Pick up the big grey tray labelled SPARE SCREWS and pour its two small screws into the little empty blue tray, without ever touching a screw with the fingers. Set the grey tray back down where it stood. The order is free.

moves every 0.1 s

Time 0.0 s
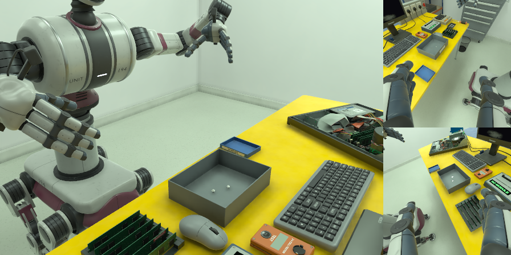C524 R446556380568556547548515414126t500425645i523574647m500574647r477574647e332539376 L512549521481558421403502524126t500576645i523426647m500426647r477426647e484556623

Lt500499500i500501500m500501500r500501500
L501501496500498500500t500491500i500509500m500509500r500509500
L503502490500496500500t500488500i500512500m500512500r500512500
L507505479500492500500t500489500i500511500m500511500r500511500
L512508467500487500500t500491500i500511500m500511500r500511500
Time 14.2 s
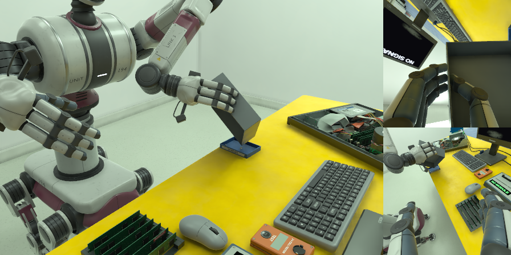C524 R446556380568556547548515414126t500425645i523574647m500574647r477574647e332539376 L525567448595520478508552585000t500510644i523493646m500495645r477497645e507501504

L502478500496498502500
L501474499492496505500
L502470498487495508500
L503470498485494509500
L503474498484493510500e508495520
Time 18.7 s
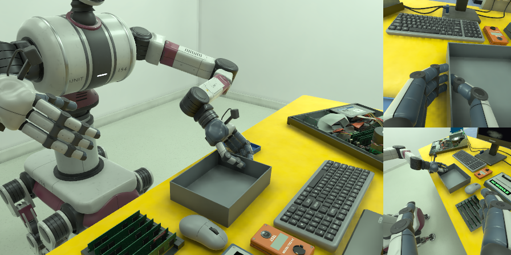C524 R446556380568556547548515414126t500425645i523574647m500574647r477574647e332539376 L535612441560559446435497424000t500510644i523495645m500495645r477496645e527574547

hold
hold
Lt500481490i500511495m500510496r500509496
L500500500t500493497i500504498m500503499r500503499
L500499500500500500500t500501500i500499500m500499500r500499500
L500498500t500502500i500498500m500498500r500498500
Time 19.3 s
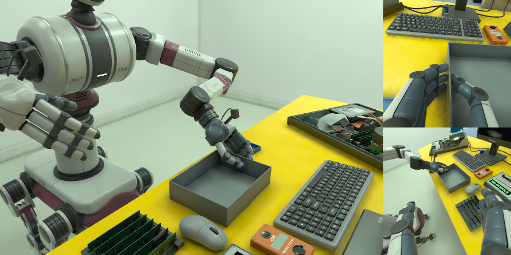C524 R446556380568556547548515414126t500425645i523574647m500574647r477574647e332539376 L535612441560560446435497424000t500511645i523494646m500494646r477495645e528573547

L499495501t500503500i500497500m500497500r500497500
L498489501499499499500t500504500i500496500m500496500r500496500
L496479503t500513500i500486501m500486501r500486501
L494470504500500500500t500520500i500478501m500478501r500478501
L492462507t500524500i500479501m500479501r500478501
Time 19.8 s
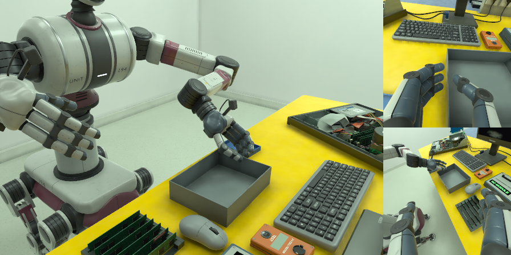C524 R446556380568556547548515414126t500425645i523574647m500574647r477574647e332539376 L533603442560559446435497424022t500522645i523482647m500482647r477482646e529570548

L490458508t500518500i500480500m500480500r500480500
L489458509
L488462509
L491471508r500497500
L494481505
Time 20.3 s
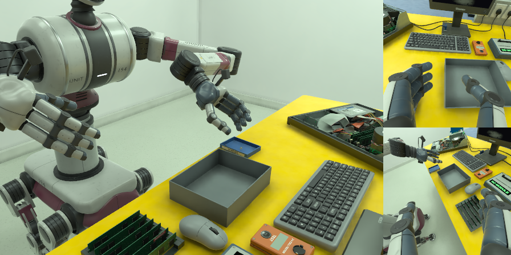C524 R446556380568556547548515414126t500425645i523574647m500574647r477574647e332539376 L528584447560559446435497424059t500539645i523462647m500462647r477463646e531560547

L497491503
hold
hold
hold
hold
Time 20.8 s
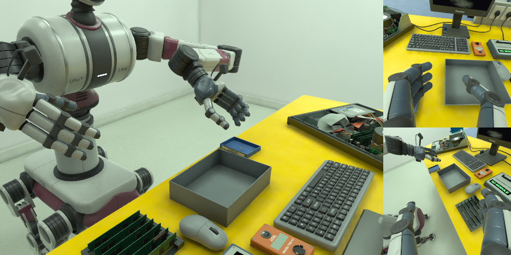C524 R446556380568556547548515414126t500425645i523574647m500574647r477574647e332539376 L527581448560559446435497424060t500539645i523462647m500462647r477463646e531559547

hold
hold
hold
hold
hold
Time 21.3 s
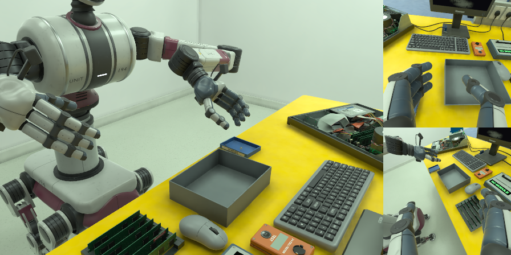C524 R446556380568556547548515414126t500425645i523574647m500574647r477574647e332539376 L527581448560559446435497424060t500539645i523462647m500462647r477463646e531559547

done
